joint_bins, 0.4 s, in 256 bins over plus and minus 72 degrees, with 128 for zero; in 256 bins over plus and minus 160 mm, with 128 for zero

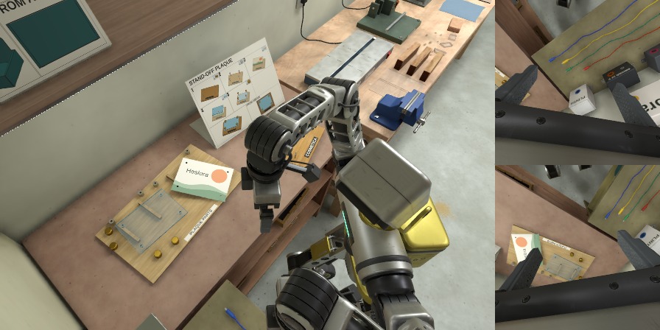R joints 160 -4 -125 57 -15 107 -130, 341 19 435, 0 0 -100, 0 100 0, 110. L joints -7 139 46 93 -36 110 -143, 312 257 400, 0 0 -100, 0 100 0, 110. Torso joints 392. Base. Camera 390 348 1030, -3 -58 -81, -100 5 0

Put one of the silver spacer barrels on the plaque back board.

128 128 128 128 128 128 128 255 128 128 128 128 128 128 128 255 128 128 128 106
